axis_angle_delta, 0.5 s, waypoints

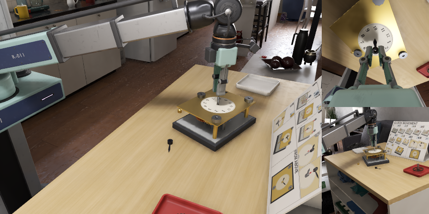R 783 268 136, 0 0 -100, 69 -72 0, 15. Base. Camera 996 -444 489, -44 75 -50, 87 50 -1

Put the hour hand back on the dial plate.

position: 0.2 0.1 -2.0; rotation: -0.01 -0.02 -1.00 0.5; gripper: 0.0
